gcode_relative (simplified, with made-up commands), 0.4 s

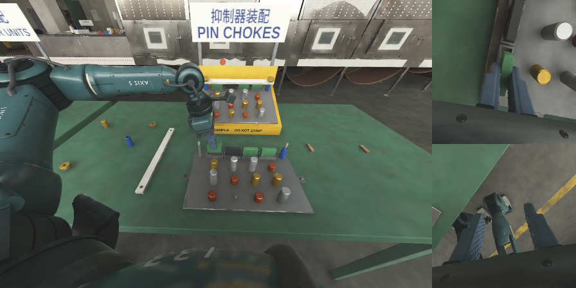R 341 -330 1053, 0 0 -100, -30 -96 0, 50. L 437 180 915, 10 -23 -97, -93 -36 -1, 11. Base. Head 23 40. Camera 108 33 1218, 71 30 -64, 39 -92 0

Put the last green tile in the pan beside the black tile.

T2 G91 G1 X-0.5 Y-0.7 Z-2.2 A0.0 B0.1 C-0.2 S0.4
